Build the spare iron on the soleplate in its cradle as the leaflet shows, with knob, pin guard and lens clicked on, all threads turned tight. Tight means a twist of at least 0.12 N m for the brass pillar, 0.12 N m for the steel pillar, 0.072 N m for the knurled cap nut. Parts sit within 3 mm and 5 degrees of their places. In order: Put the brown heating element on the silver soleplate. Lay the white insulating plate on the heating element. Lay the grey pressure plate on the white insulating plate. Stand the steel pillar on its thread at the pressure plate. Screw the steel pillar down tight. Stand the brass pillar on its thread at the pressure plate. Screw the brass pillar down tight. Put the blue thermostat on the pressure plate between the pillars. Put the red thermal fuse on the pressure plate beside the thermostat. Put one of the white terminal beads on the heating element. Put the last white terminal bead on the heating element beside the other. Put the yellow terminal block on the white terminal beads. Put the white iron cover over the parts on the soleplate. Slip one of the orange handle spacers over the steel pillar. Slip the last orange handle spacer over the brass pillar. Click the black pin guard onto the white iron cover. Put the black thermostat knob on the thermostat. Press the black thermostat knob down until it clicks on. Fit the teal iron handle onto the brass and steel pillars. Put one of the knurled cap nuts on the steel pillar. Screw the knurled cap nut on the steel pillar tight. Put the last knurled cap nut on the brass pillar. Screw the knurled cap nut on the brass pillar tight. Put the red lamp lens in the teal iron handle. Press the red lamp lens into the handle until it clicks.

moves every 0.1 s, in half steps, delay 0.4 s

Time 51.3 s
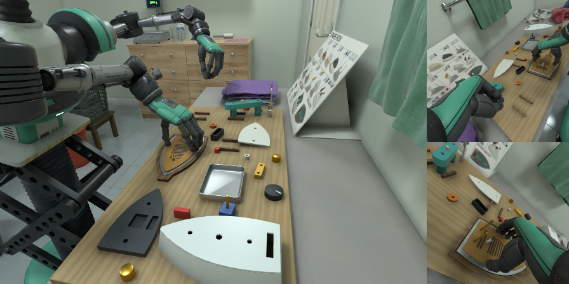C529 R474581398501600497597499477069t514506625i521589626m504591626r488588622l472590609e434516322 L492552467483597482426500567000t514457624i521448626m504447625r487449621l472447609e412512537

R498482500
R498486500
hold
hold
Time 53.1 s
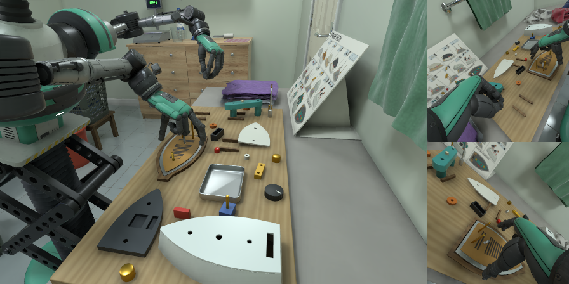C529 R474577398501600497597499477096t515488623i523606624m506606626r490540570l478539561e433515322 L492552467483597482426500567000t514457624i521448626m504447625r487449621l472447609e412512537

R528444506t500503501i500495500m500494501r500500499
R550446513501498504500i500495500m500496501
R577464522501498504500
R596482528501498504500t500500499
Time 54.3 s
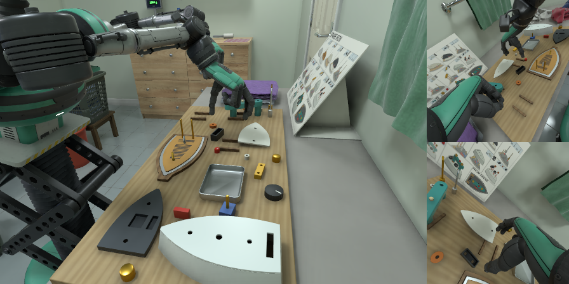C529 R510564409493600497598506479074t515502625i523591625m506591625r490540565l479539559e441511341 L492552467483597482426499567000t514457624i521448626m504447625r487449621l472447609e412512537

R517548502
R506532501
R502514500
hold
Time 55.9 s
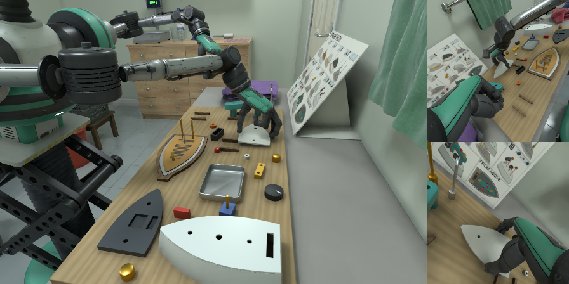C529 R527582414490600497598509480080t515499624i523594626m506594625r490540566l479539560e443525363 L492552467483597482426500567000t514457624i521448626m504447625r487449621l472447609e412512537

R500504500t500507500i500501500
Rt500507500i500501500
Rt500508501
R500504498
Rt500508501
Rt500507500m500499500
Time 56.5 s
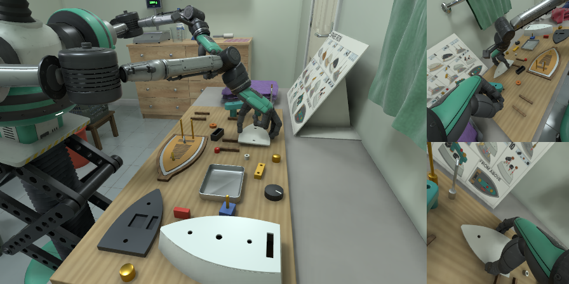C529 R527582414490599497598509481078t515501624i523593625m506595625r490540566l479539560e443525363 L492552467483597482426500567000t514457624i521448626m504447625r487449621l472447609e412512537

Rt500506500
hold
Rt500507500
hold
Li500503499
Rt500508500
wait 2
R502506500t500508501
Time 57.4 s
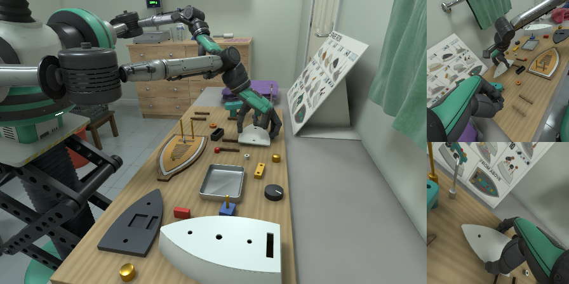C529 R527582414490599498598509480076t515503624i523594625m506596625r490540566l479539560e443525363 L491552467483597482426500567000t515457624i521448626m504447625r487449621l472447609e412512537

hold
hold
R502504498t501506500
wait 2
Rt500506500
hold
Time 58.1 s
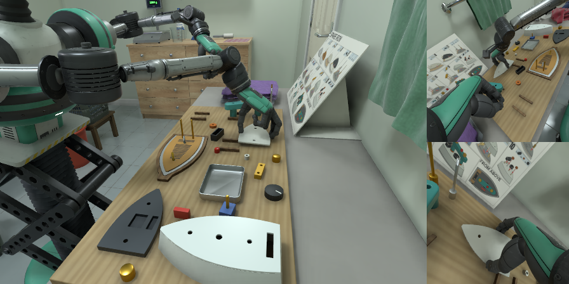C529 R527582414490599498598509481074t515505624i523594625m506596625r490540566l479539560e443525363 L491552467483597482426500567000t515457624i521448626m504447625r487449621l472447609e412512537

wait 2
Ri500498500m500498500
Rt501513500i500494500m500494500r500500498l500501498
Rt501521499i500490501m500490500r500500497l501500497
Rt502524498i500490501m500489500
R500506500t502525498i499490501m500489500r500500497l501501497
Ri499492500r500500497l501501498
R502506498l500500498
Rr500500497l500500498
Rl500500498
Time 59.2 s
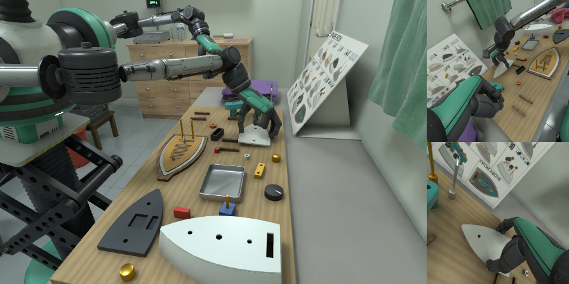C529 R527581414490599498598509481069t514507624i524590626m506592625r490540564l479539557e443524363 L491552467483597482426500567000t515457624i521448626m504447625r487449621l472447609e412512537

L502500500
Rr500501497l500501498
hold
hold
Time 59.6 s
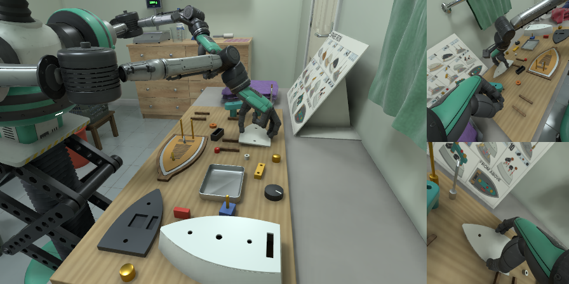C529 R527581414491600498598509481067t515508624i523588626m506592625r490540561l479540554e443524363 L491552467483597482426500567000t515457624i521448626m504447625r487449621l472447609e412512537

R502502500
R502498500r500501499l500501499
R502496498
R500492498
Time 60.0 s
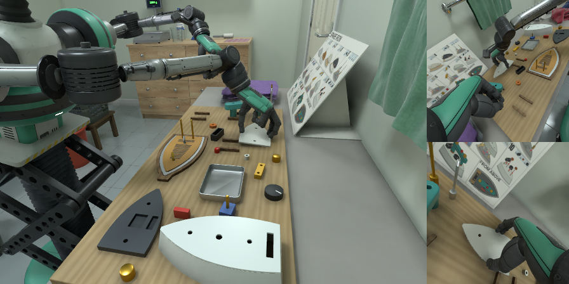C529 R527581414491600498598509481067t515508624i523588626m506592625r490541557l478541552e443524363 L492552467483597482426500567000t515457624i521448626m504447625r487449621l472447609e412512537

R500492500r499502499
hold
hold
hold
Rt500515497i500490499m500487498
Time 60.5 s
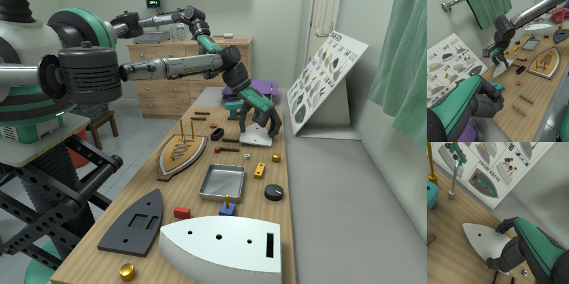C529 R527581414490600497598509481067t515509624i524589626m506594626r490542556l478542551e443524363 L492552467483597482426500567000t515457624i521448626m504447625r487449621l472447609e412512537

Ri500489499m500489499
Rt498492503i501499500m500499501r500497510l501497509
Rt499492503i501499500m500498501 Li500504499
Rt499494503i501496500m500497501
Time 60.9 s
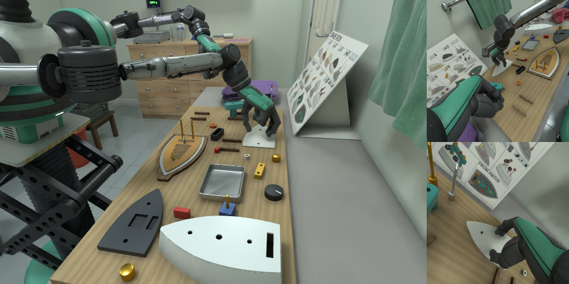C529 R527580414490600497598509480039t517529622i523582626m506584625r490543556l478542551e443524363 L492552467483597482426500567000t515457624i521448626m504447625r487449621l472447609e412512537

Ri500495500m500495500
Rt500503500i500495500m500495500
R500502500t500504500i500496500m500495500
R500504500i500495500m500495500
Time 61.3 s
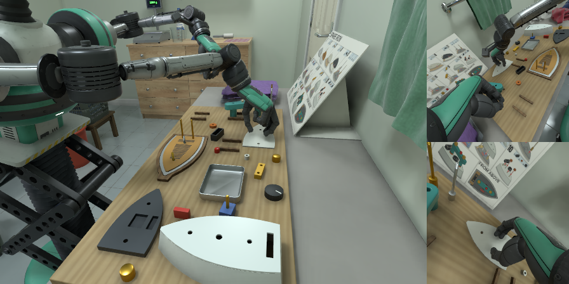C529 R527580414491600497598509480033t515529624i524576625m506578625r490540563l479539557e443524363 L492552467483597482426500567000t515457624i522448626m504447625r487449621l472447609e412512537

Ri500496500m500495500
Rt500503500i500496500m500495500
Rt500503500i500495500m500495500
Rt500503500m500495500 Li499503499
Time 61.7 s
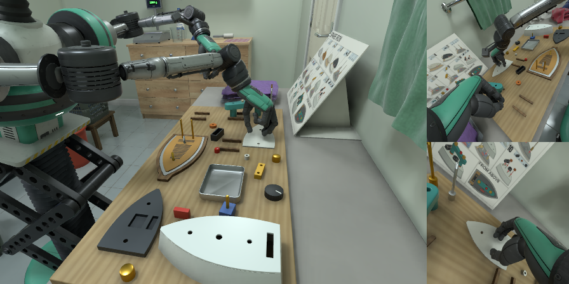C529 R527580414490600497598509480025t515531624i524569625m506571625r490540566l479539560e443524363 L492552467483597482426500567000t514458624i522449626m504447625r487449621l472447609e412512537

Rt500493500i500502500m500501500
R500498500t500487500i500509500m500509500
R500496500t500482500i500515500m500515500
R500494500t500481500i500518500m500517500
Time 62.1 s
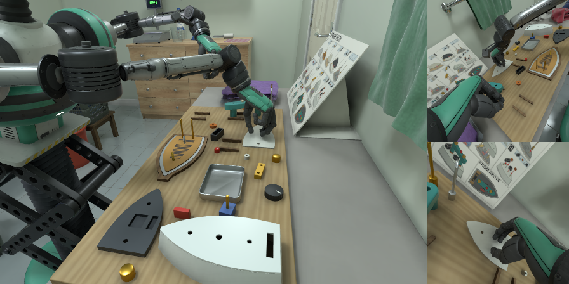C529 R527581414490600497598509480015t515534624i524564625m506565625r490540566l479539560e443524363 L492552467483597482426500567000t514458624i522449626m504447625r487449621l472447609e412512537

R498492500t500481500i500518500m500518500
R498486500t500481500i500518500m500518500
R500480500t500486500i500513500m500514500
R500476500
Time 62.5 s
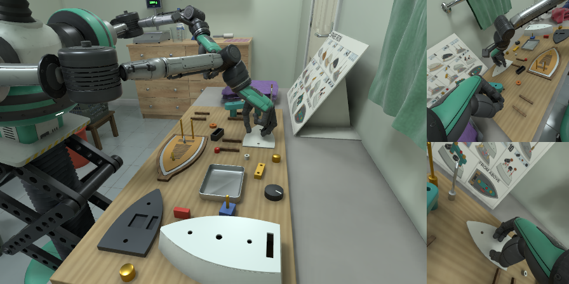C529 R527580414490600497598509480032t515524624i524570625m506571625r490540566l479539560e443524363 L492552467483597482426500567000t514458624i521448626m504447625r487449621l472447609e412512537

R500476500m500503500 Li500502499
hold
R500496498
hold
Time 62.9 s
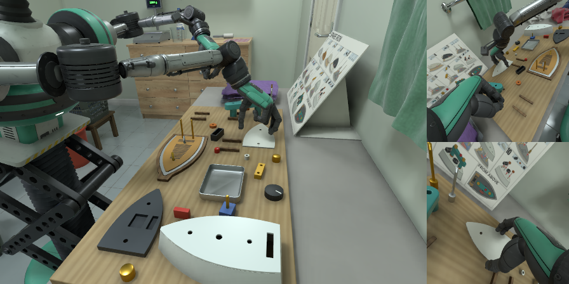C529 R527578414490600497598509480076t515502625i524592626m506593625r490540566l479539560e443523363 L492552467483597482426500567000t514458624i521448626m504447625r487449621l472447609e412512537

hold
R503502497501502496500t500501500i500499500m500498500
R507506496502502491500t500505501i500497501m500497500
R509510494502502489500t500501500i500499500m500499500
